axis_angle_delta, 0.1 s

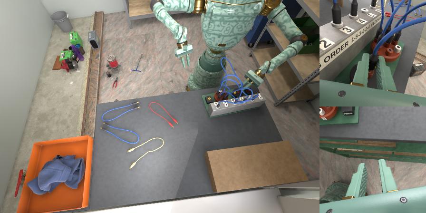R 515 -287 171, 45 28 -85, 52 -85 -1, 22. L 622 93 97, 61 -71 -34, -76 -65 -1, 14. Base. Camera 1275 -303 1028, -44 -13 -89, -14 99 -7

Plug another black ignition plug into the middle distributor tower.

right position: 0.0 0.0 0.0
left position: -0.1 0.1 -0.8; rotation: 0.66 0.74 0.11 0.2; gripper: 0.0
base: 0.0 0.0 0.0
